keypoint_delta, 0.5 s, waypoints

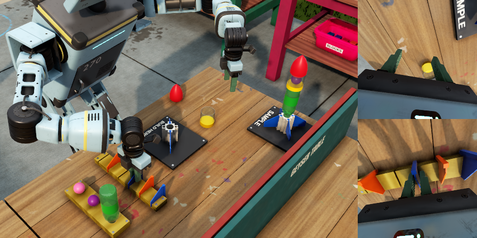R -125 1060 901, 0 100 1, 74 1 -67, 13. L 222 973 1319, 0 100 -1, 20 -1 -98, 70. Base. Camera 1105, 1 66 75, 100 -2 0

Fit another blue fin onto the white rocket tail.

R500484501510501490491500508 L500500500
